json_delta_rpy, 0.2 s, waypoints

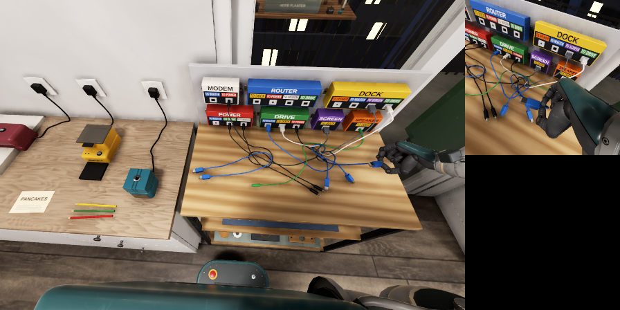R 441 -448 142, -2 40 -91, 100 6 0, 0, tips 17 37 106, 19 52 108, 7 45 63, -10 43 55, -22 42 51. Base. Head 3 57. Camera 121 -3 666, 54 3 -84, 5 -100 0

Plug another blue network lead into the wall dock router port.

{"arm": {"position": {"x": 6.5, "y": 2.9, "z": 6.1}, "rotation": {"roll": -0.5, "pitch": 0.0, "yaw": -9.5}, "thumb": {"thumb_x": 1.4, "thumb_y": 7.4, "thumb_z": -3.5}, "index": {"index_x": 1.2, "index_y": -7.3, "index_z": -4.6}, "middle": {"middle_x": 0.0, "middle_y": -0.3, "middle_z": 0.6}, "ring": {"ring_x": -0.1, "ring_y": 0.2, "ring_z": -0.3}, "little": {"little_x": 0.5, "little_y": -0.2, "little_z": 0.3}}, "base": {"forward": -0.1, "left": 0.0, "turn_left": 0.0}, "head": {"pan": -0.1, "tilt": 0.0}}
